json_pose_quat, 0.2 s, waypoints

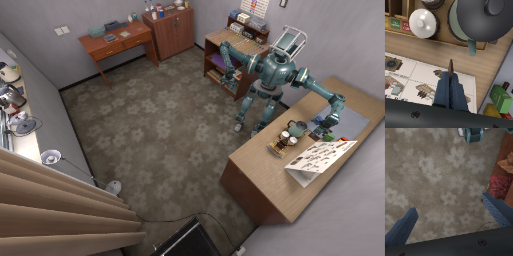R 325 -342 204, 0 0 -100, 0 100 0, 110. L 447 478 176, 0 0 -100, -93 37 0, 3. Base. Camera 1489 2 1298, -45 -30 -84, -52 86 -3
{"right": {"position": [0.325, -0.342, 0.204], "rotation": [0.000, -0.001, 1.000, 0.000], "gripper": 0.110}, "left": {"position": [0.447, 0.478, 0.176], "rotation": [0.001, 0.560, -0.829, -0.001], "gripper": 0.003}, "base": [0.000, 0.000, 0.000]}

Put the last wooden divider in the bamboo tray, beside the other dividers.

{"left": {"position": [0.516, 0.406, 0.165], "rotation": [-0.003, 0.552, -0.834, 0.002], "gripper": 0.000}}
